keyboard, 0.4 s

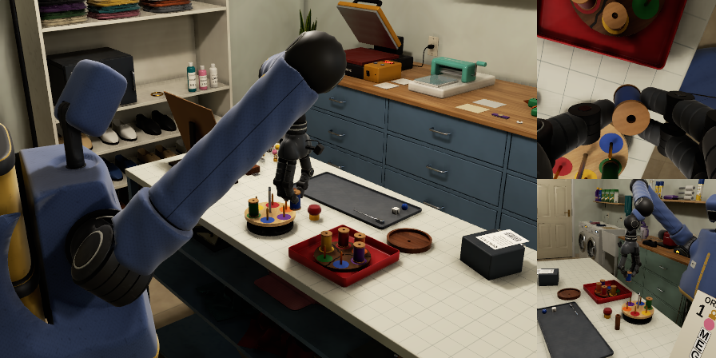R 62 733 1658, -1 100 -4, -62 -3 -78, 19, tips 0 -21 176, 15 21 178, -15 20 177. Camera 899, -1 38 92, 100 2 0

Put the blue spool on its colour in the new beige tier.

> a65 f4 w72 e5 x15 middle 0 -1 0
